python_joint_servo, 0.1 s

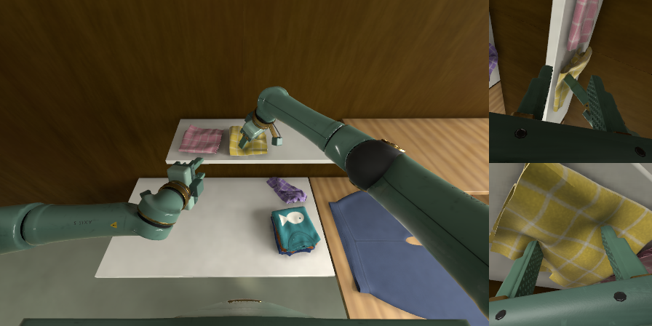R joints 69 3 -66 44 85 -76 10, 625 -14 1179, 30 30 -91, -73 68 -1, 64. L joints 52 47 -91 126 5 -80 26, 458 131 1216, 91 -21 -37, 37 -2 93, 38. Torso joints 608. Base. Head 0 48. Camera 92 0 1645, 67 0 -74, 0 -100 0
right.servo_j([1.203, 0.048, -1.155, 0.766, 1.479, -1.328, 0.178])
right.gripper.move(0.064)
left.servo_j([0.913, 0.824, -1.584, 2.204, 0.088, -1.400, 0.450])
left.gripper.move(0.038)
torso.move(0.608)
base.move(0.000, 0.000, 0.000)
head.move(0.002, 0.836)

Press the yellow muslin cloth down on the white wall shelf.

right.servo_j([1.190, 0.075, -1.186, 0.846, 1.409, -1.328, 0.395])
left.servo_j([0.914, 0.824, -1.583, 2.203, 0.089, -1.399, 0.449])
